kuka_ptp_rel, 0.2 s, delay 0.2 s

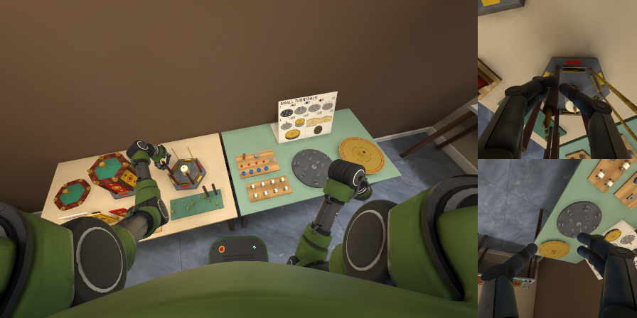R joints 28 -15 139 -47 -106 -85, 314 -453 1160, 30 -30 -91, 70 71 0, 61, tips 0 -40 145, 12 38 147, -12 38 147. L joints 25 20 65 34 -67 114, 589 400 945, -4 3 -100, 84 -55 -5, 7, tips 0 11 145, 12 -9 146, -12 -16 147. Torso joints 834. Base. Head -3 60. Camera 99 -3 1823, 50 -3 -87, -5 -100 0

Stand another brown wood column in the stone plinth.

R: GRIP(61.4)
L: PTP_REL {A1 0.01, A2 -0.55, A3 7.28, A4 -1.05, A5 -5.69, A6 3.74}
L: GRIP(31.8)
L: SET_index({index_x 0.0, index_y 0.2, index_z 0.2})
L: SET_middle({middle_x 0.0, middle_y 2.5, middle_z 0.8})
